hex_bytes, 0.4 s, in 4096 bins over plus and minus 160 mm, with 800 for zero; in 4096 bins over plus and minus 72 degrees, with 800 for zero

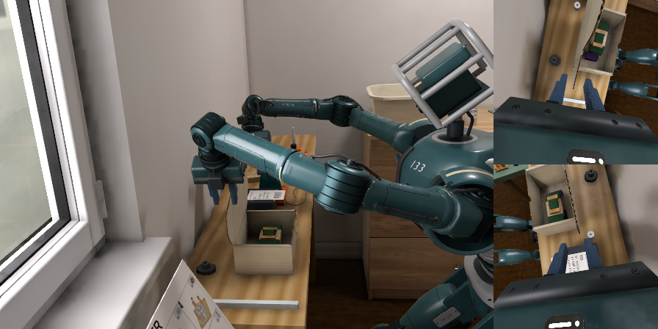R -20 512 1466, -8 81 -59, -99 0 14, 32. L -81 454 1117, 7 90 43, 99 0 -15, 32. Base. Camera 1484, -2 32 95, 100 7 0

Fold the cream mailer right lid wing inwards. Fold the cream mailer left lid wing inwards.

90D87378A7FA858800B61800800800800800800B50800800800
